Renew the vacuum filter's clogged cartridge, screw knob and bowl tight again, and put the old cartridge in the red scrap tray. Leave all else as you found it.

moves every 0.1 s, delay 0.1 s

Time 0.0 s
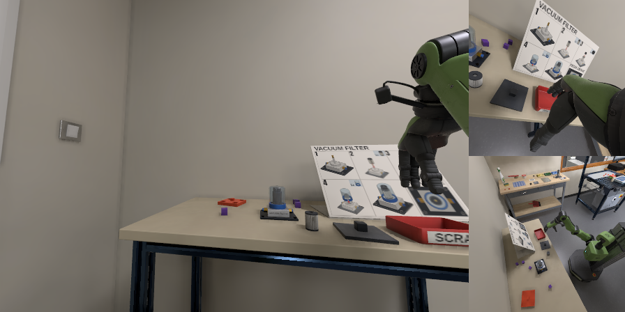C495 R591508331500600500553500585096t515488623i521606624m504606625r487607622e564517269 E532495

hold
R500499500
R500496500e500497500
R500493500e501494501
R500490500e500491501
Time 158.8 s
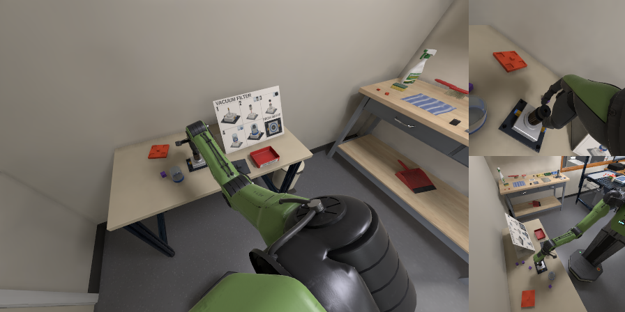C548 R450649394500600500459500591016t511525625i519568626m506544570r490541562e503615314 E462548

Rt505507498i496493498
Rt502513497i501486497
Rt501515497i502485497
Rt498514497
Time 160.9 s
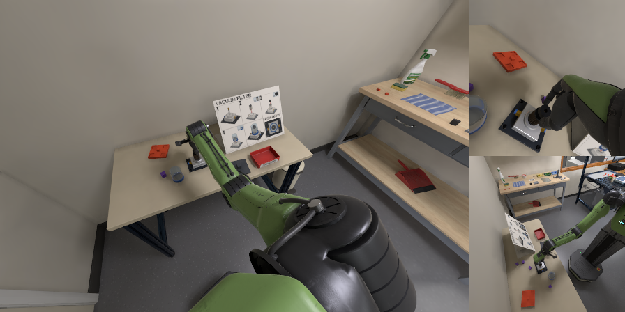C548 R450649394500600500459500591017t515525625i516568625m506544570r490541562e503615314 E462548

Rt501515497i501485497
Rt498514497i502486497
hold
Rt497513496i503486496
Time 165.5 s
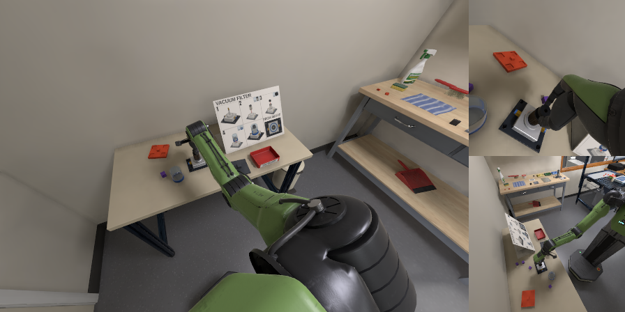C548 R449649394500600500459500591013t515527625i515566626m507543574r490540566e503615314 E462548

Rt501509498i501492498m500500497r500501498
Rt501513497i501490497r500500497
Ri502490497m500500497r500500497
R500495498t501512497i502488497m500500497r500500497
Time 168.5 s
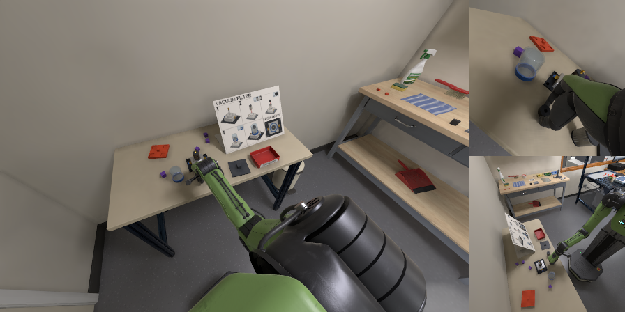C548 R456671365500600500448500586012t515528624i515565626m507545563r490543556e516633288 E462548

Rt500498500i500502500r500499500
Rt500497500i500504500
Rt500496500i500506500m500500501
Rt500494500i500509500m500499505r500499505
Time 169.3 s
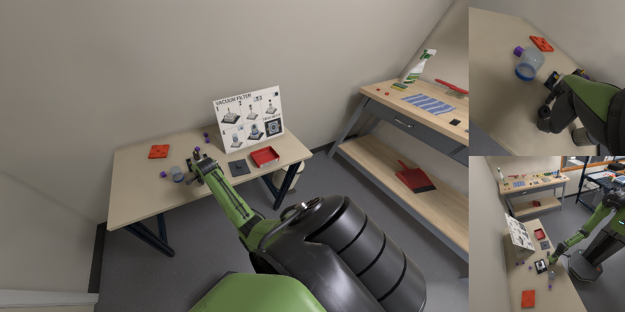C548 R456671365500600500448500586024t515520624i515575625m507543572r490540563e516633288 E462548

R500489500t500492500i499509500r500500503
R500479501501500500500t500494500i500504500
R499469503502500501500t500498500i500499500
R499463505504501502500i500497500
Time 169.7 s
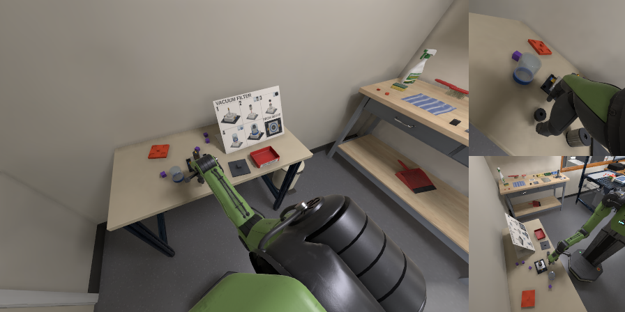C548 R456663365499600501448499586034t515514624i515582625m506544574r490540566e515633290 E462548

R498461510508501505500
R497464515511500507500
R496471517512500507500
R496478518511500506500
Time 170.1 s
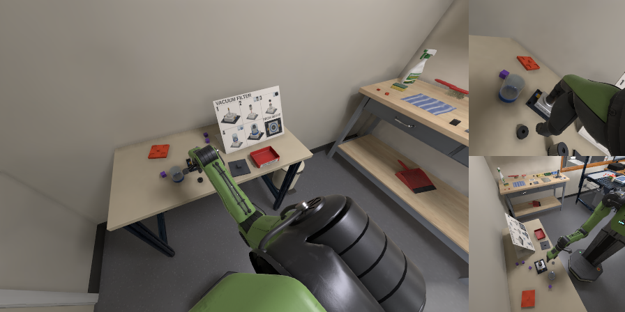C548 R455647372491598516450481584033t515514624i514580625m506544574r490540566e516632292 E462548

R496484518509500505500
R496490518507501504500
R496495518505501503500
R495499519503501502500
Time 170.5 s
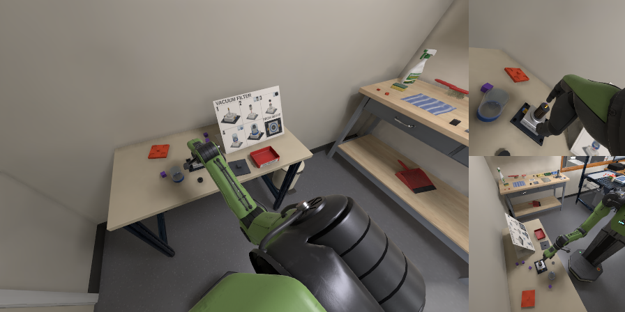C548 R453642380485595527452469582033t515514624i514580625m506544574r490540566e517631296 E462548

R495500521503501502500
R496501522503501502500
R496502520503501502500
R497506517
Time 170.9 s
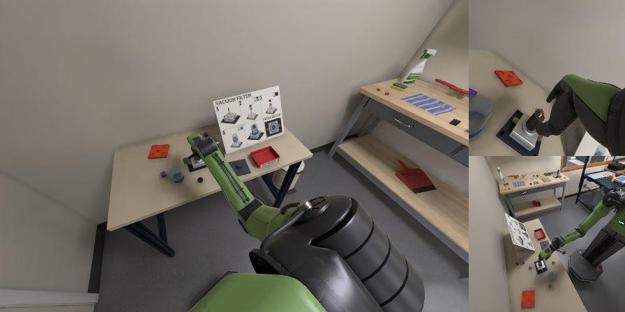C548 R451643389483593531454464582033t515514624i514580625m506544574r490540566e515628300 E462548

R497515513502500501500
R498523509
R499524504
R500520501
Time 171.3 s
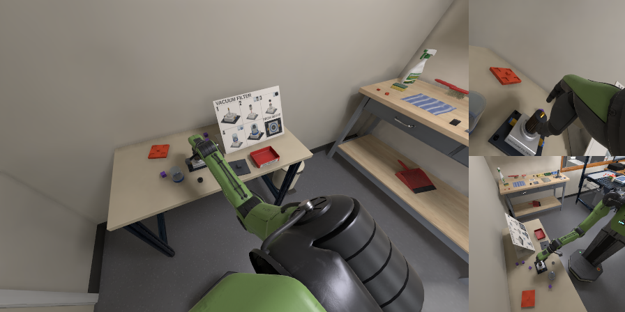C548 R450651394482593532454463581033t515514624i514580625m506544574r490540566e514627301 E462548

R501515500
R500510499
R500505499
hold
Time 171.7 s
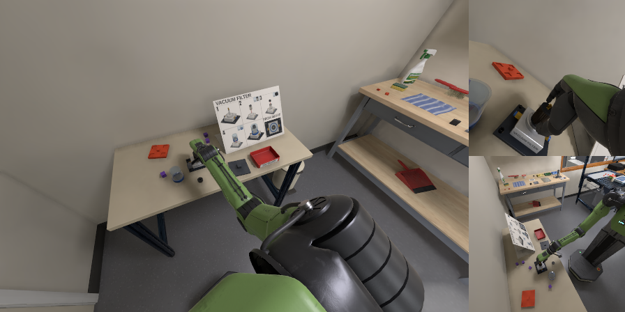C548 R450656394482593532454463581033t515514624i514580625m506544574r490540566e514628301 E462548

hold
Rt500505500i500495500
hold
Ri500495500
Rt500504500i500495500
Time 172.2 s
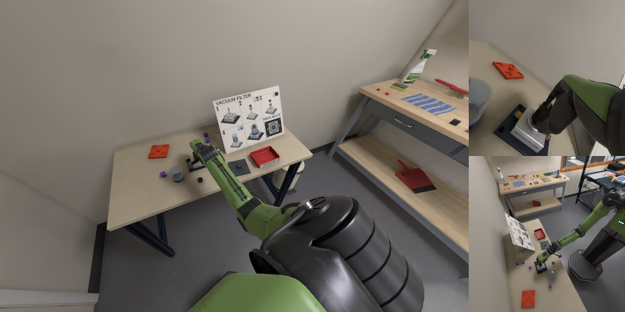C548 R450656394482593532454463581027t515518624i515576625m506544574r490540566e515628301 E462548

Ri500495500
Rt500504500i500495500
Rt500504500i500495500
Rt500504500i500495500
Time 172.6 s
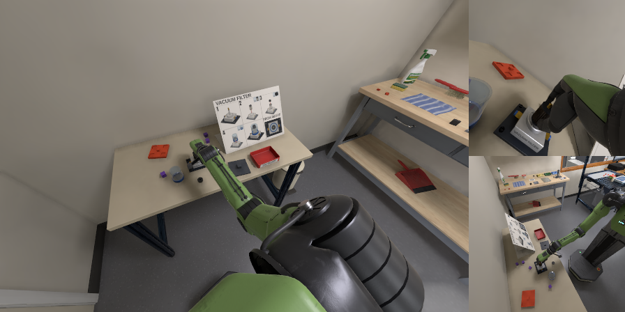C548 R450656394482593532454463581020t515523624i515570625m506544574r490540566e515628301 E462548

Rt500504500i500495500
Rt500504499r500500499
Rt501509498i502491498m500500497r500500497
Rt501514497i502486496
Rm500500497r500500497
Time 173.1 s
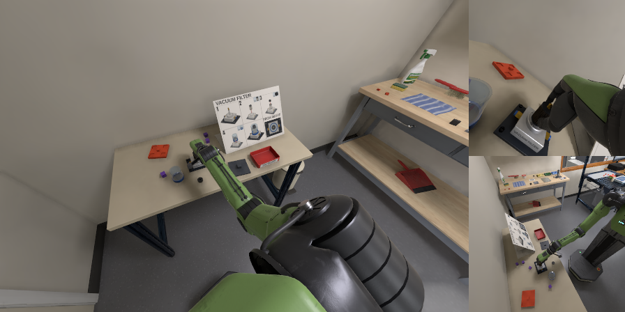C548 R450656394482593532454463581017t515524624i516568625m506544572r490540564e515628301 E462548

Rt501515496i501486496m500500497r500500497
Rm500500497
Rm500500497r500500497
Rm500500497
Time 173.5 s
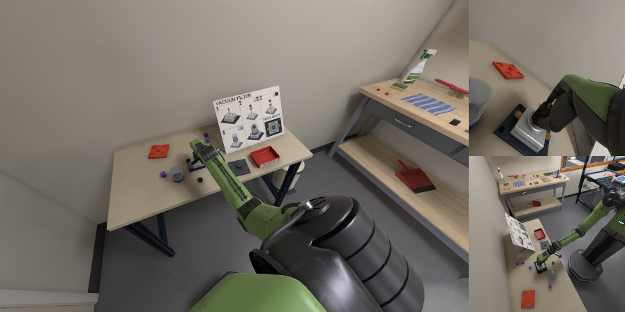C548 R450656394482593532454463581016t515525624i515568625m506544568r490541560e515628301 E462548

R500498500m500500497r500501497
R500492500
R500484500m500500497r500501498
R500475500
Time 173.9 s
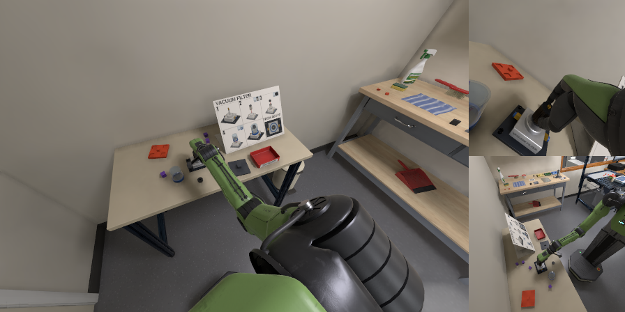C548 R450652394482593533454463581016t515524624i515567625m506544565r490542557e515628301 E462548

R501469500500501500500t501515497m500501498r500501498
R505469501500502500500
R512475501500503500500
R524486502499505500500
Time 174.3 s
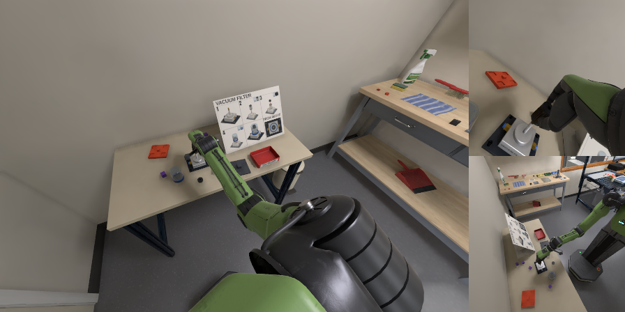C548 R452640394483593533457462582017t515525624i515567625m506545563r490543556e516626304 E462548

R535497503499507499500
R543504504499509499500
R548507504499510500500
R549507504499510500500
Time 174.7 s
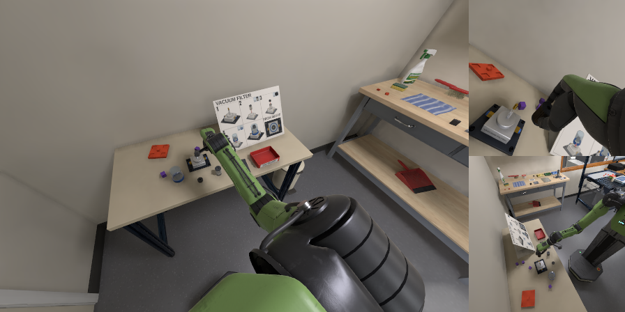C548 R471640395487593534468464588017t515525624i515567625m506545563r490543556e530627304 E462548

R548507504499510499500
R544506504499510499500
R538505503499509500500
R531505503499507500500
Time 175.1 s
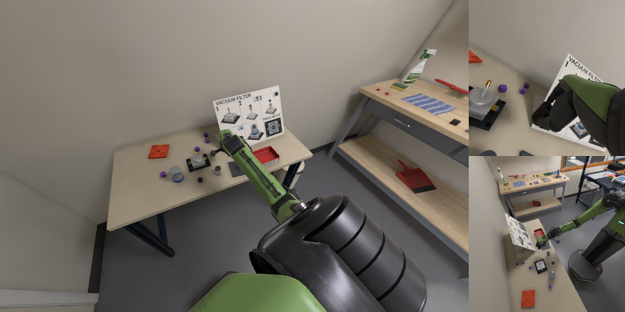C548 R490643397492594534481466592017t515525624i515567625m506545563r490543556e545626304 E462548

R525504502499506499500
R522502502499505499500
R523502502499506499500
R530504503499507500500
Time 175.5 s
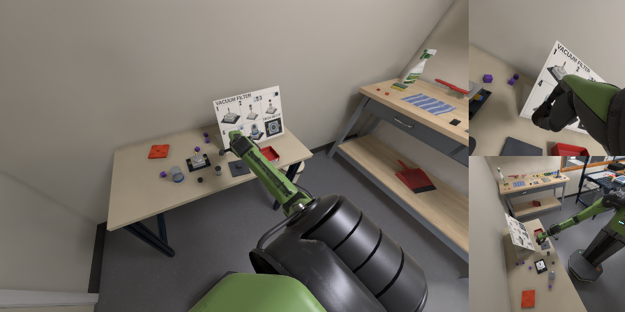C548 R501645397496594533489467594017t515525624i515567625m506545563r490543556e554623304 E462548

R538505504499509500500
R545507504499512500500
R548507504499513500500
R549507504499514500500
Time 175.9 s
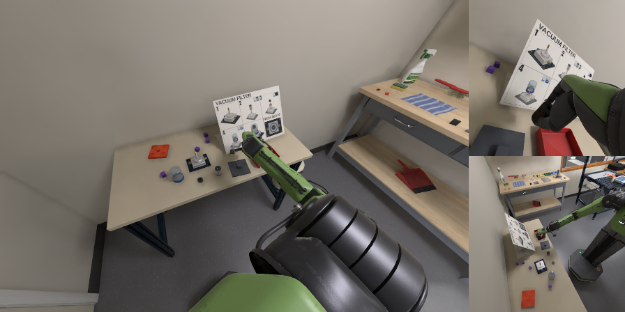C548 R519648399501595532505468595017t515525624i515567625m506545563r490543556e567617304 E462548

R547506504499515500500
R541505504499514499500
R534504503499512499500
R526503502499510500500
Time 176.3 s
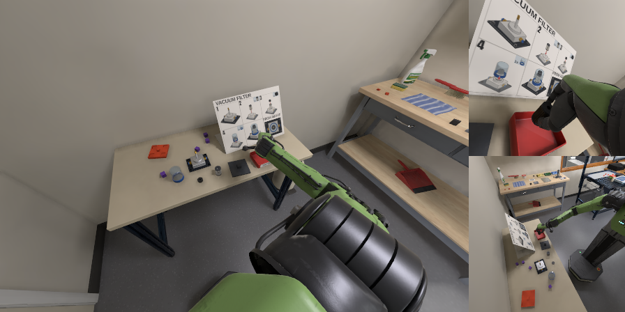C548 R538651400507595529524470592017t515525624i515567625m506545563r490543556e575611305 E462548

R519502502500508500500
R511501501
hold
hold
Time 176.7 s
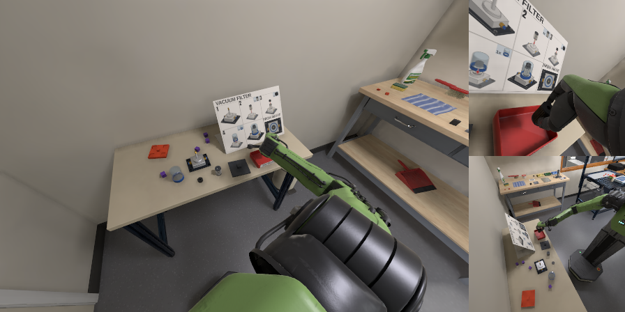C548 R543651401509596528530471591017t515525624i515567625m506545563r490543556e577609305 E462548

R499500500
R498506499500497500500
R498512499500494500500
R498518499500492500500
R498521500500491500500
